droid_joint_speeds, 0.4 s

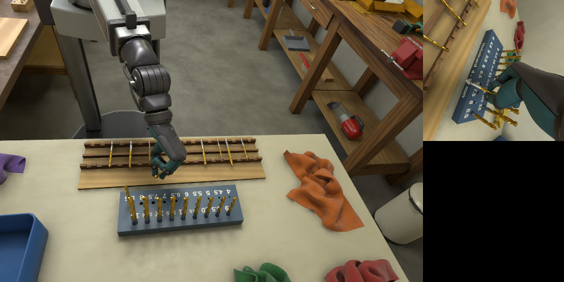R joints -18 78 15 -5 -38 -52, 633 162 908, 39 -44 -80, 51 83 -21, 0, tips 21 37 123, 21 56 121, 6 29 74, -9 26 81, -17 28 71. Torso joints 705. Base. Camera 988 141 1468, -61 24 -75, 19 97 15

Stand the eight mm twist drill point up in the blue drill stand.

[-0.18, -0.11, -0.005, -1.45, 0.26, 1.29, 1.00, 0.000, 0.000, 0.000, 0.000, 0.000, 0.000, 0.000, 0.000, 0.000, 0.000, 0.000, 0.000, 0.000, 0.000, 0.000, 0.000, 0.000, 0.000, 0.000]
